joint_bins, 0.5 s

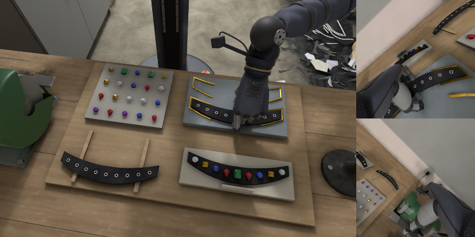R joints 120 65 -73 112 -89 101 -133, 452 -292 343, 0 0 -100, 100 0 0, 96, tips 15 -12 123, 21 106 124, 4 106 125, -13 107 122, -28 104 102. L joints 74 54 -81 114 52 -65 56, 544 181 24, -1 -5 -100, -98 19 0, 21, tips 17 -22 107, 17 -71 108, 6 -45 63, -10 -43 56, -22 -42 51. Torso joints 575. Camera 863 32 585, -50 0 -87, 0 100 0

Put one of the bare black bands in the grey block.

128 128 128 128 128 128 128 255 128 128 128 128 128 128 128 128 128 128 128 128 128 128 128 127 128 128 127 127 129 128 67 127 145 134 125 110 135 128 128 128 128 128 128 128 128 128 128
